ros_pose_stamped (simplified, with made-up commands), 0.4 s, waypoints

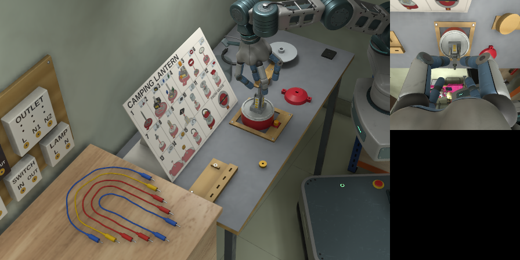R 480 -47 168, -19 11 -97, -96 -23 16, 61, tips 0 -29 157, 28 0 158, 0 51 158, -51 0 157. Base. Camera 673 1286 1370, 1 -68 -73, -100 2 -3
pose: {position: {x: 0.4803, y: -0.0472, z: 0.1684}, orientation: {x: 0.777, y: -0.619, z: -0.111, w: 0.017}}
gripper: {position: 0.0610}
thumb: {thumb_x: 0.0000, thumb_y: -0.0289, thumb_z: 0.1570}
index: {index_x: 0.0284, index_y: 0.0000, index_z: 0.1578}
middle: {middle_x: 0.0000, middle_y: 0.0511, middle_z: 0.1576}
ring: {ring_x: -0.0513, ring_y: 0.0000, ring_z: 0.1574}
base: {forward: 0.0000, left: 0.0000, turn_left: 0.000}

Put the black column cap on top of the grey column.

pose: {position: {x: 0.4658, y: -0.1511, z: 0.2268}, orientation: {x: 0.893, y: -0.443, z: -0.081, w: 0.027}}
gripper: {position: 0.0613}
thumb: {thumb_x: 0.0000, thumb_y: -0.0291, thumb_z: 0.1570}
index: {index_x: 0.0290, index_y: 0.0000, index_z: 0.1579}
middle: {middle_x: 0.0000, middle_y: 0.0514, middle_z: 0.1576}
ring: {ring_x: -0.0509, ring_y: 0.0000, ring_z: 0.1574}
